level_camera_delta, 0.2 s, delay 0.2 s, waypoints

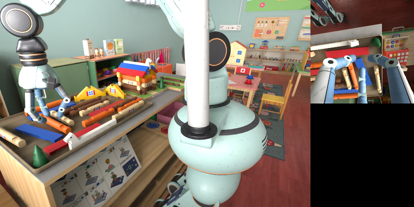R -313 239 464, 1 100 0, -95 1 -31, 33, tips 0 -26 146, 21 12 146, -21 12 146. Base. Camera 1197, 0 40 92, 100 -1 0

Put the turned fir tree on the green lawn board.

R487536447500509501505t500499500i503502501m497502501 B500500500
